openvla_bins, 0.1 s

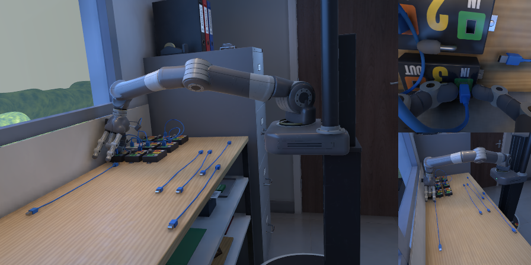R -372 96 1473, -14 98 16, -25 13 -96, 19, tips 0 -21 157, 30 121 160, 0 21 160, -30 120 160. Base. Camera 378, -9 -98 -19

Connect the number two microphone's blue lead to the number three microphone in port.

128 124 127 129 128 128 41 128 128 128 128 128 128 128 127 128 128 128 128 128 128 128
